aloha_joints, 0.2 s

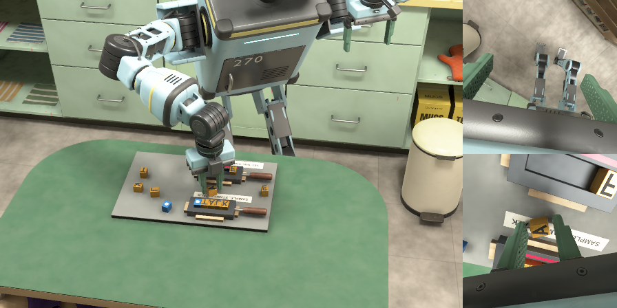R joints 146 42 -121 85 -70 79 31, 580 -303 36, -1 -1 -100, -8 100 0, 32. L joints 159 46 -87 112 127 -106 73, 384 198 246, 0 0 -100, 0 -100 0, 110. Torso joints 345. Camera 1794 -603 1181, -74 22 -64, 29 96 -2
[2.767, 0.796, -1.515, 1.962, 2.209, -1.852, 1.275, 1.00, 2.551, 0.740, -2.106, 1.486, -1.229, 1.387, 0.546, 0.29, 0.345]

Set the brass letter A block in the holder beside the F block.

[2.767, 0.796, -1.515, 1.962, 2.209, -1.852, 1.275, 1.00, 2.551, 0.739, -2.106, 1.486, -1.229, 1.388, 0.546, 0.01, 0.345]
